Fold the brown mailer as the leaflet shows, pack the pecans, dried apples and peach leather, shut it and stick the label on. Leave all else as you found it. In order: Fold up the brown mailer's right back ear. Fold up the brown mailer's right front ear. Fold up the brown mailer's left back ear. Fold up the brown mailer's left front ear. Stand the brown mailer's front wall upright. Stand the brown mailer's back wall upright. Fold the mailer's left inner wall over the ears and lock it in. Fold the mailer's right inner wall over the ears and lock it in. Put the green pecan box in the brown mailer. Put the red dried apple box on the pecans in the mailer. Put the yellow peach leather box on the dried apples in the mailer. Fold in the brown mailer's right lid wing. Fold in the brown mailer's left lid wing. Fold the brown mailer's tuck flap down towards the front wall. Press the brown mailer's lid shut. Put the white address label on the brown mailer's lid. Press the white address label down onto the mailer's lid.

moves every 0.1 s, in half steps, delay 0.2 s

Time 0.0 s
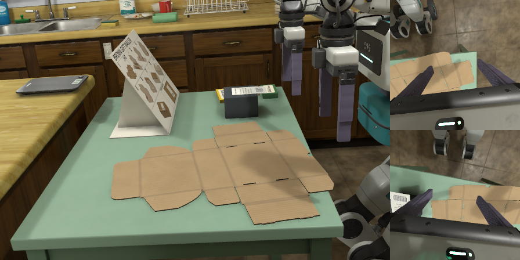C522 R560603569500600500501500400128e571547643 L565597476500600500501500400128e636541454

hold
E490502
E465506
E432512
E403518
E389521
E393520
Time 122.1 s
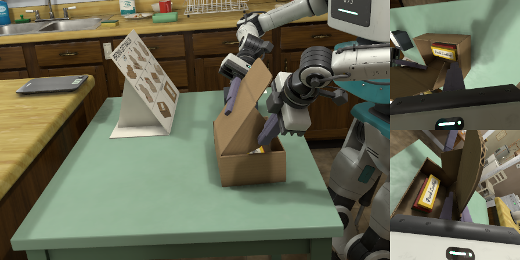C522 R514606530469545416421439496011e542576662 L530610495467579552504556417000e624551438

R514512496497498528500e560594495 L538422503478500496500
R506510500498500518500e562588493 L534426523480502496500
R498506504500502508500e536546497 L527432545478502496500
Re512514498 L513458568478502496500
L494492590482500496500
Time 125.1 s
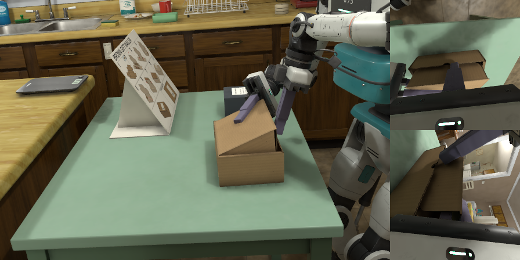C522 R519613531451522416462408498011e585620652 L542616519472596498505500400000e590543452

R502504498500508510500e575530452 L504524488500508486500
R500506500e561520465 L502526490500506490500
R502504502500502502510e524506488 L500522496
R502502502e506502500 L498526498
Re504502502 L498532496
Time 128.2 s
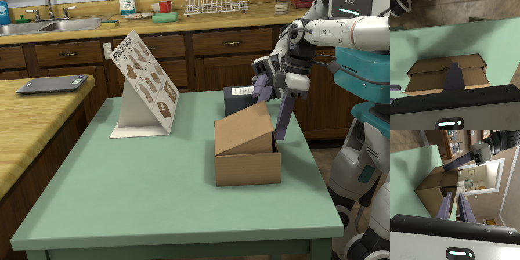C522 R534606559469511406467406500022e583593691 L542620518475597499501500400000e591544451

R461488441500506494500
R465512441500506494500
R485530464
R500536484500502498500 L498528494498502494500
R506536494 L496516490498506494500
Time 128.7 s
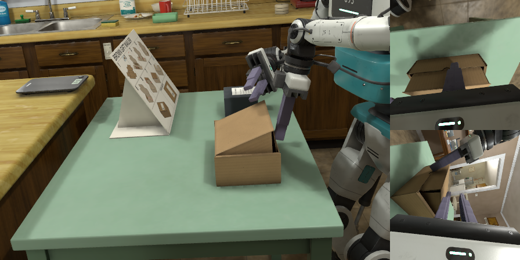C522 R528599547466513407463407501025e584609674 L542620518475597499501500400000e591544451

R506534498 L500506488500506494500
R504534498 L514502486500504496500
R504532500 L524492484498502496500
R504528502 L518470480498500492500e514478494
R502524502 L499456474500500488500e510472498
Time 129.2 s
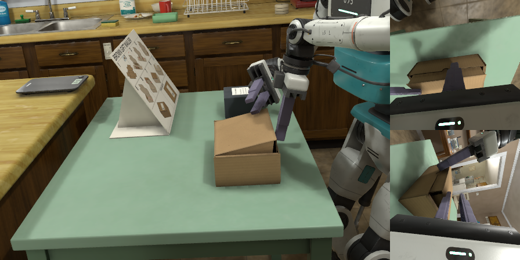C522 R529607545465512407462407502024e587611673 L543620516478598500497500400000e593544450

R500522502 L475454467500500486500
R500516500 L471466471500500488500
R500510500 L484484486
hold
hold
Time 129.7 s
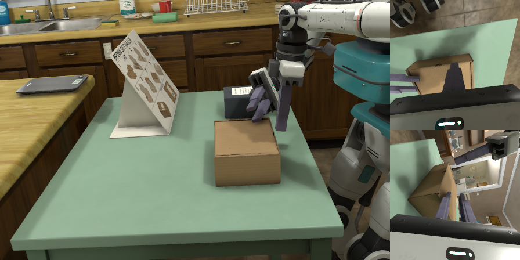C522 R529613545465512407462407502024e587610674 L542610509488599500497500400000e595539449

hold
hold
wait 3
R500496500514494500476 L503502540512498498524
R500488502528488503500 L504504580526496499500
R500482504532486503500 L504504598532496499500
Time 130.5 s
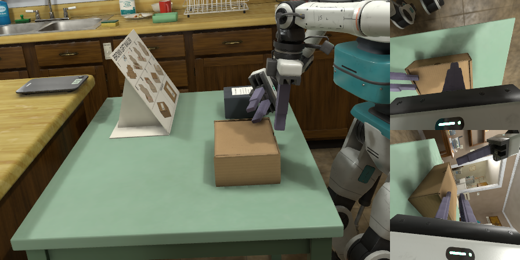C522 R529613545465512407462407502024e587610674 L541609509488599500497500400000e595539449

R498482502532486503500 L506504602536496499500e486518508
R494482502532484503500 L506504604538496499500e488520506
R488484502532484505500 L506504602536496501500e488526506
R474488499534486505500 L506504602536496501500e486532510
R456490497532486503500 L506504602538496499500e486538510
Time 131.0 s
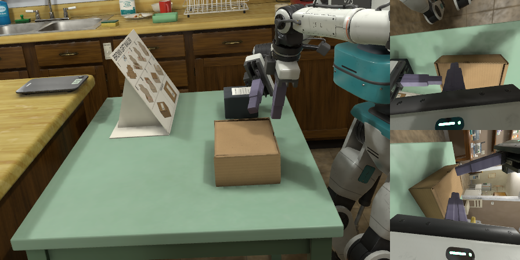C522 R529609545477538411466411471000e572604672 L543610535489595529501529404000e590543452

R430492497532486503500 L504504600538496499500e484538514
R412494496532486503500 L504504600536496501500
R404494496532486503500 L506506600536496501500
R406494494532486505500 L506504600538496501500
R426496488532486505500 L504504600538496499500
